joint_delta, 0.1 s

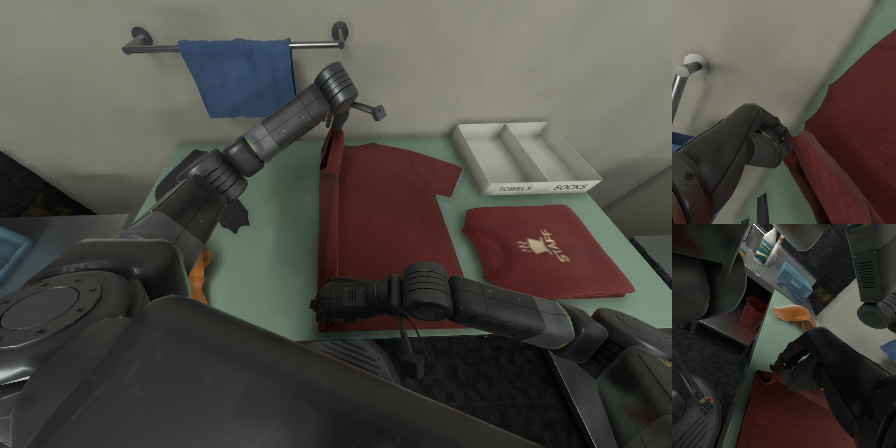R joints 52 29 -86 131 63 -46 -10, 163 81 74, -11 28 -95, -25 92 30, 0, tips 14 47 121, 22 53 125, 3 56 125, -13 50 121, -28 51 109. L joints 66 28 -51 82 21 -85 34, 647 238 178, 11 29 -95, -99 -7 -13, 0, tips 17 -47 121, 21 -59 126, 4 -55 125, -12 -51 122, -28 -53 109. Torso joints 300. Base. Head 20 54. Camera 78 25 578, 52 20 -83, 34 -94 -1

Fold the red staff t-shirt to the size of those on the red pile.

R503520499499528519468500t504519489i498486494m501492496r500500500l500500500 L512470478473486503515500t501482491i499518493m500508496r500500500l500500500 T499 B500500500
